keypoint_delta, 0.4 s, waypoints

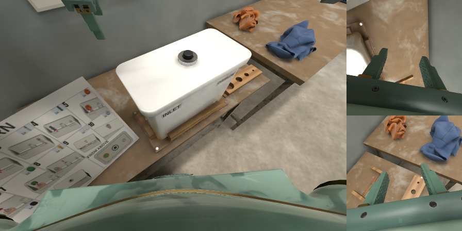R 410 131 469, 25 57 79, 96 -1 -29, 60. L -190 147 347, -18 92 34, -16 -37 91, 60. Base. Camera 504, 0 88 47, 100 0 0

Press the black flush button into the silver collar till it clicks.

R500500500501501500500500500 L406506504504475528459488533 B500500500
